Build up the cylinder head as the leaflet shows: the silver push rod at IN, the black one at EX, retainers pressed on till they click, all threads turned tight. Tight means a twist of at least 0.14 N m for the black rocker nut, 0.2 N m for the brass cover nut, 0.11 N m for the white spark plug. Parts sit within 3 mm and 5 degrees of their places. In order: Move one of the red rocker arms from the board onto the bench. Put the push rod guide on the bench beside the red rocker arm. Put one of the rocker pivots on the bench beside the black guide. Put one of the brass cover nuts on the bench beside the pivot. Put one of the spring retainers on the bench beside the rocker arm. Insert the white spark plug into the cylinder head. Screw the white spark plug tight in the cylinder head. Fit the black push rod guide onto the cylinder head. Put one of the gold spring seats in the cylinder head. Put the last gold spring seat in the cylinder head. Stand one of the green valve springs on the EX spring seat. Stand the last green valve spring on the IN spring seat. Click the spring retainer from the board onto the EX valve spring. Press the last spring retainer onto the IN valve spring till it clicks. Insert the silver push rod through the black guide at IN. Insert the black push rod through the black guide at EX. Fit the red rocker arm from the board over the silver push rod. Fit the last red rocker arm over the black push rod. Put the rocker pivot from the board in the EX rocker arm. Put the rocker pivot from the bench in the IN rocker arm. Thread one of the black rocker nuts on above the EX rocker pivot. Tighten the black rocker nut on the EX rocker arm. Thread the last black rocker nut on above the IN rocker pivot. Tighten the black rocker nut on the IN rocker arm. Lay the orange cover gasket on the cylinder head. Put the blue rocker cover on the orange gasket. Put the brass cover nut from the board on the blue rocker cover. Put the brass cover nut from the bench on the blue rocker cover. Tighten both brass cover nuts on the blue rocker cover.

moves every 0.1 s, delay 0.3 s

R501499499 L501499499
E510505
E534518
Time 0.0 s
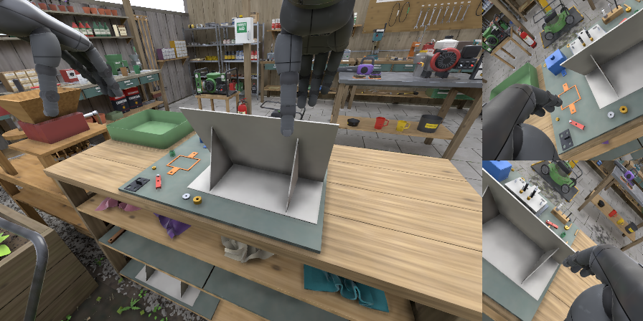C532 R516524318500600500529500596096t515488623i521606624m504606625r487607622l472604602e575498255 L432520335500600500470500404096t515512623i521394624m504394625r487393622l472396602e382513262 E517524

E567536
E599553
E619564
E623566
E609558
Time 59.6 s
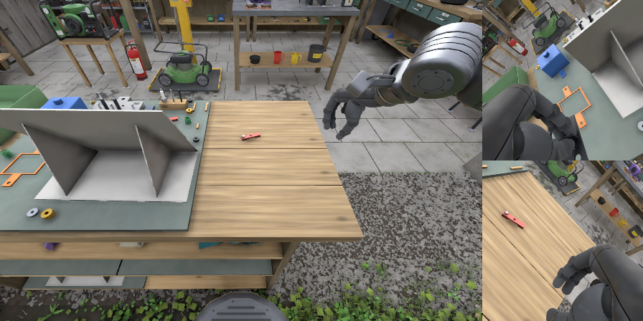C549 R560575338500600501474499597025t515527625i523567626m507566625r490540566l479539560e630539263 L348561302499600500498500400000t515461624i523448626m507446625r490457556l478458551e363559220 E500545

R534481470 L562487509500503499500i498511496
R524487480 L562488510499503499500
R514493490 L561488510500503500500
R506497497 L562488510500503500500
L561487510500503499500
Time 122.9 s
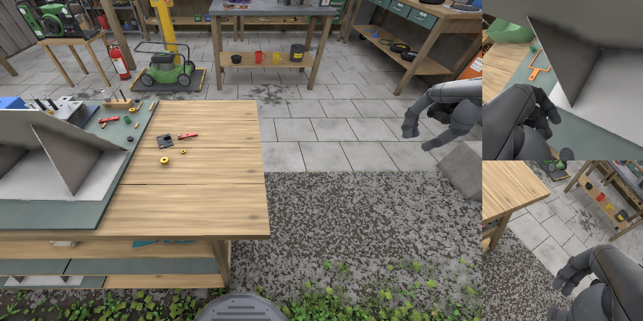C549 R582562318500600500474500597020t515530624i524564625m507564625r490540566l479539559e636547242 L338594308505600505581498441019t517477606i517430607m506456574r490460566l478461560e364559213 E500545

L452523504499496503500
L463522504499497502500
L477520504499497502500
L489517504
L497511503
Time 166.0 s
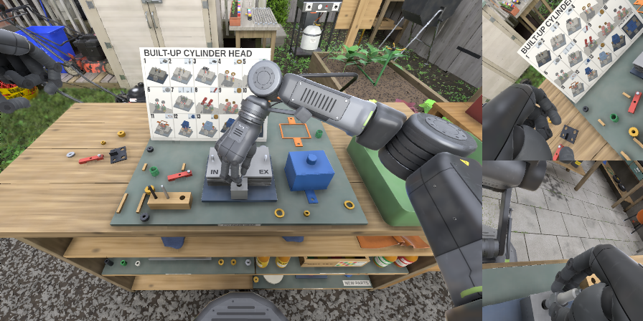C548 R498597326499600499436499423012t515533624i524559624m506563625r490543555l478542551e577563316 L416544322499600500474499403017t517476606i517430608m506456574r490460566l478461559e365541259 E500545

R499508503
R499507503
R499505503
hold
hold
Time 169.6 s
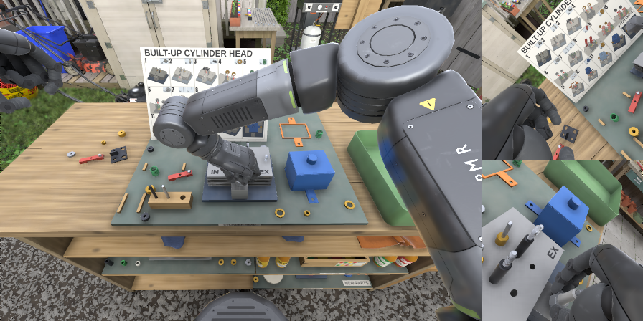C548 R498602327502600500600498509013t513533624i524558624m507562625r490543555l478542551e541528314 L416544323499600500474499403017t517476606i517430608m506456574r490460566l478461559e366541259 E500545

R499502501500485500500t500499500i500502500m500502500e508499501
R498501501499471500500t500499500i500503500m500503500e517511506
R497500501500457500500t500496499i500506500m500505500r500499501l500500501
R497500501500447500500t501495500i500506501m500503500r500498504l500499504
R498500500500442499500i500505501m500502500r500496505l501497504e528476494
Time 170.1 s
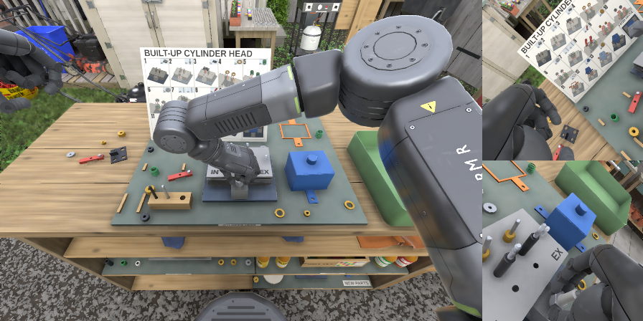C548 R498602327503600501595497532018t514530624i524560624m507565625r490543555l478542551e545532316 L416545322499600500474499403017t517476606i517430608m506456574r490460566l478461559e366542259 E500545

R499501500500442499500t501499500i500503501r500498506l501499504e538484495
R499501500499441499500i500502500l500500503
R499501500499441499500r500500502l500500503
R500501500499442499500i500501500r500500502e554494487
R501502500498443499500r500500502l501500502e553495483
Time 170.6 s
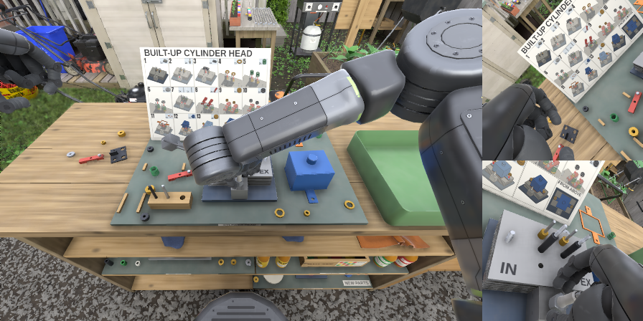C548 R497601326502600503521496598027t515526624i524567625m507568625r490540562l478540556e564529315 L416544322499600500474499403017t517476606i517430608m506456574r490460566l478461559e366541259 E500545

R500501501499448500500r500500502
R500502502499454500500r500500502e532496484
R500502502498459499500l500499501
R499501503498464499500
R500501504499468500500
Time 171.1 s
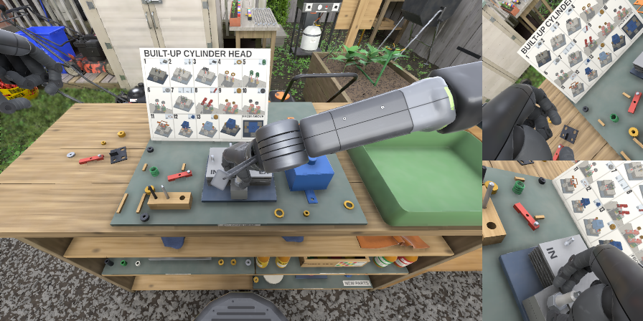C547 R497601326500600504430497571027t515526624i524568625m507568625r490540565l479540559e588530309 L416544323499600500474499403017t517476606i517430608m506456574r490460566l478461559e365542259 E500545

R500500504499470500500
R500501504499469499500e512520500
R500502503499466499500e512541504
R501502503500464500500e507548505
R501501504500461499500e495542507
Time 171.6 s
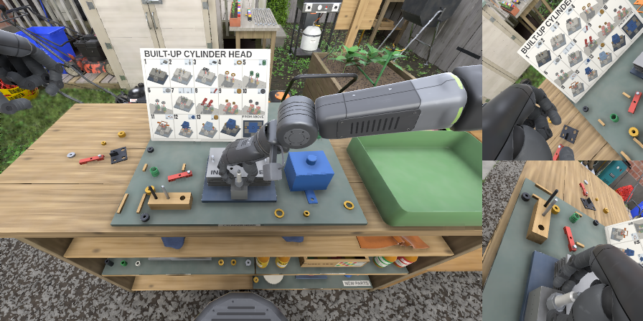C547 R497601326500600502402499519028t515526624i524568625m507568625r490540566l479539560e593536308 L416545323499600500474499403017t517476606i517430608m506456574r490460566l478461559e365542259 E500545

R501501504500454499500
R500501504499448499500t500501500i500498500m500497500
R499502504499448499500t500504500i500496500m500495500
R499501504500453499500i500496500e466496512
R499501503500471499500i500495500m500495500
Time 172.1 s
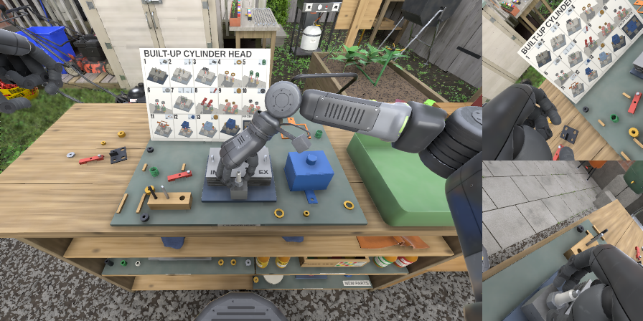C547 R497601326499600501412499453028t515526624i524568625m507568625r490540566l479539560e589556312 L416544323499600500474499403017t517476606i517430608m506456574r490460566l478461559e365542259 E500545

Rt500503500i500495500m500495500
Rt500498500i500495500m500495500
R501502503500503499500t501503499i500499499m499498499
R500502504500516499500t501511497i499496498m499496497r500501498l500501498
R500502504501532499500t502519494i499493497m499493496r500500497l501500497
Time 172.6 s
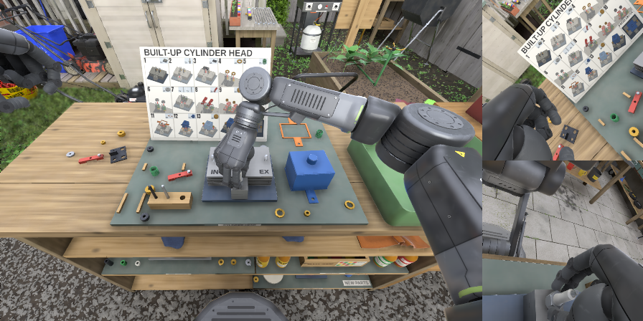C548 R498601326499600500449499414018t515529624i524562626m507562626r490540566l479539560e574558317 L416544322499600500474499403017t517476606i517430608m506456574r490460566l478461559e366541259 E500545

R501502503501547500500t502518494i498492497m500492496l501501497e550487483
R501501502500554501500i498490497r500500497l501501497
R500501502500551501500r500500497e543470480
R500501502500544501500t504515496r500500497l500500498
R499501502500541501500r500500497l500500498e523464485
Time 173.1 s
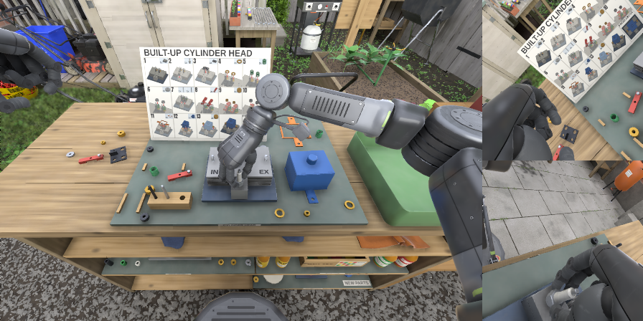C548 R498601326501600501413501451013t514533623i524562625m506560624r490540563l479539557e583557314 L416544322499600500474499403017t517476606i517430608m506456574r490460566l478461559e365541259 E500545

R499501502500539501500
R499501502500537500500t504516495m500493498r500501497l500501498e509475492
R499501502499537500500e505498497
R499502502499540500500e498506502
R499502502500543500500r499501499l500501499
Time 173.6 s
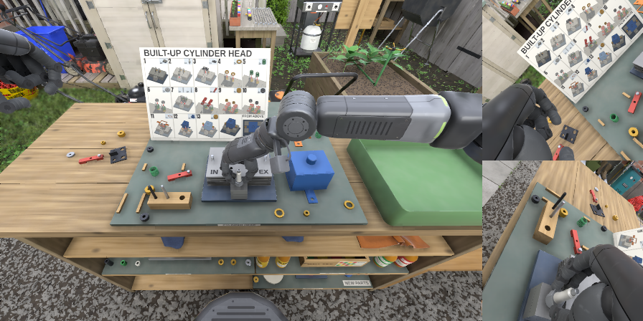C548 R498601326500600500406500533013t514532623i524561625m506560624r491540558l479540553e596544308 L416544322499600500474499403017t517476606i517430608m506456574r490460566l478461559e365541259 E500545

R498502502500545499500
R498502502500552499500
R498502502500557499500r500502499e447489520
R498502502500560499500e440488519
R498502502500561499500e434477513
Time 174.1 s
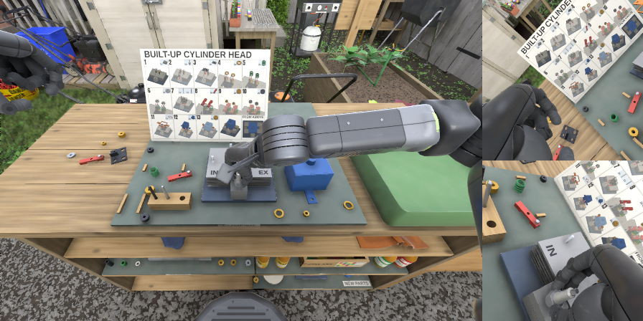C547 R498602326500600499459501591013t514532623i524561625m506559625r490542556l478542551e587547313 L416545323499600500474499403017t517476606i517430608m506456574r490460566l478461559e365542259 E500545

R498502502500561499500e432457503 Le496503487
R498502503500561498500e434450495
R499501503500557498500e445463492
R499501503500549499500e461480493
R499501503500530499500
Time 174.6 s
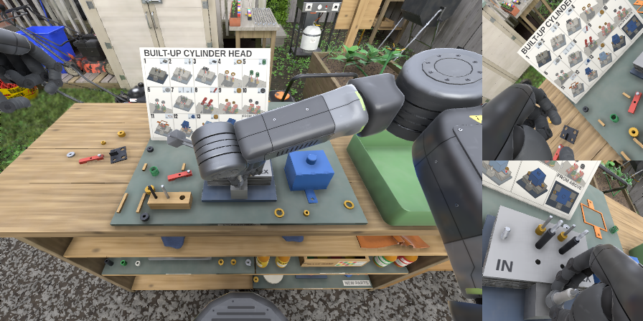C547 R498602326499600500553501585013t513532624i524561625m506559625r490543556l478542551e564539318 L416544323499600500474499403017t517476606i517430608m506456574r490460566l478461559e365542260 E500545

Rt506517494
hold
hold
R499501504500499500500t505513496i499493498m500495498
R499501504500498500500t501504499i500498499m500498499
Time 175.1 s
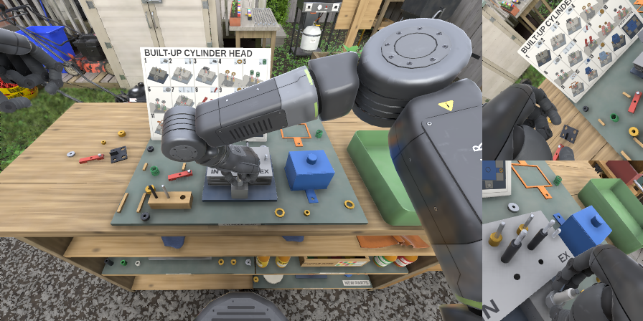C547 R498601326500600500590500543013t513532623i524561625m506559625r490543556l478542551e548531316 L416544323499600500474499403017t517476606i517430608m506456574r490460566l478461559e366542260 E500545

Rt500499500i500501500m500501500
R499501504499497500500t500499500m500502500
R499501503499486500500t500499500i500502500m500503500e501479493
R499501502499473500500t501499500i500503500m500502500e507473491
R499501501499459500500t501496500i500505500m500506500r500499501l500499501
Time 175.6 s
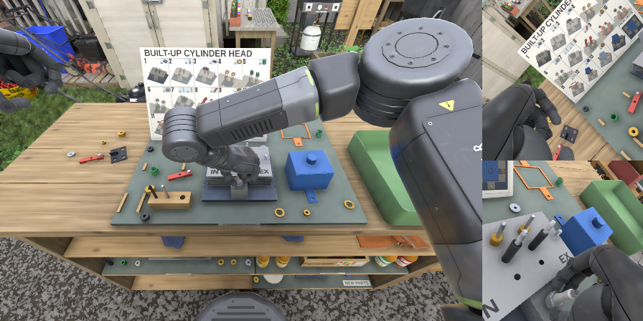C547 R498601326500600501589500545016t513530624i524562625m506560625r490543556l478542551e548531316 L416544323499600500474499403017t517476606i517430608m506456574r490460566l478461559e365542260 E500545

R500502501499449500500t502496500i500505500m500506500r500499502l500500503
R500501501500445500500r500498506l500498505
R500501501500445500500t501500500r500499504l500499503
R499501501499444501500r500499507l501498504
R499502501499444501500r500499505e552498486
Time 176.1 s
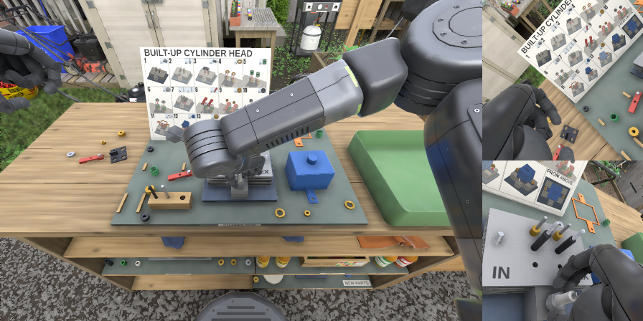C548 R498601326500600500534500594028t514525624i524568625m506568625r490542559l478541554e562525314 L416544322499600500474499403017t517476606i517430608m506456574r490460566l478461559e365542259 E500545

R499502501500447500500r500499503l501499503
R499501502500449500500r500500501
R499502502499456500500r500500501e527497486
R499502503499464500500l500500501
R498501504499467500500
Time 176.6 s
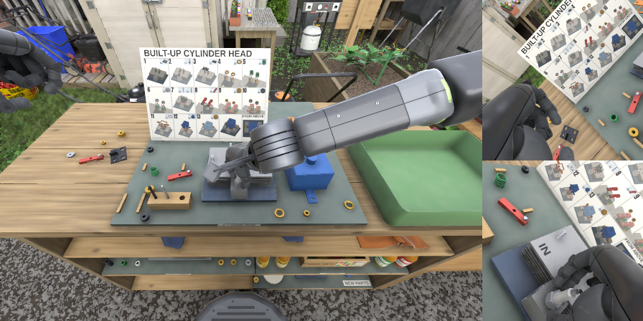C548 R498601326501600501440500580028t515525624i524568625m506569625r490540565l479539559e586528309 L416544322499600500474499403017t517476606i517430608m506456574r490460566l478461559e365542260 E500545

R499500504499468500500
R500500504500469500500e514513497
R500501504500469500500e516529501
R500501503500469500500e510539504
R500500503500463500500e503545506
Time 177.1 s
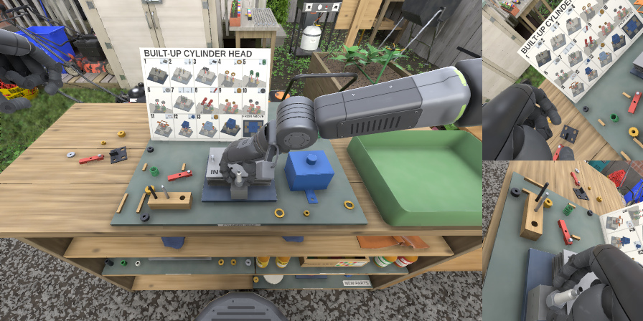C548 R497601326500600500406500535028t515525624i524568625m506569625r490540566l479539560e591528307 L416544322499600500474499403017t517476606i517430608m506456574r490460566l478461559e365542259 E500545

R500502503500455499500e492546509
R499501504500452500500t500503500i500496500m500495500
R499502503500452500500
R499501502500464500500t500503500i500496500m500495500
R499501502500483500500t500503500i500496500m500495500
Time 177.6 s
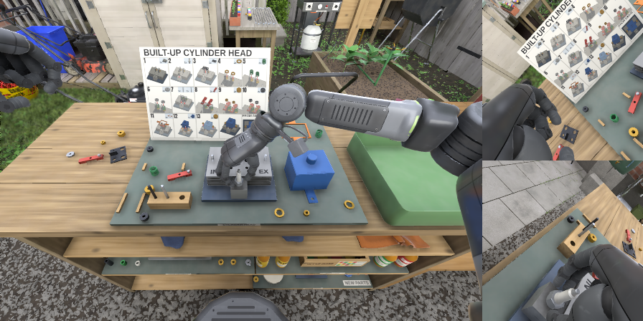C548 R497601326500600500405500468028t515526624i524568625m506569625r490540566l479539560e591553311 L416544322499600500474499403017t517476606i517430608m506456574r490460566l478461559e365542259 E500545

R500501502500495499500i500496500m500495500
Rt500503500i500501500m500499500
R500502503500509500500t501501500i499499500m500498499
R500502503500524500500t501509498i499495499m500494498r500500498l500501498e527487490
R501502503500537500500t502516495i499491497m499491496r500500497l501500497
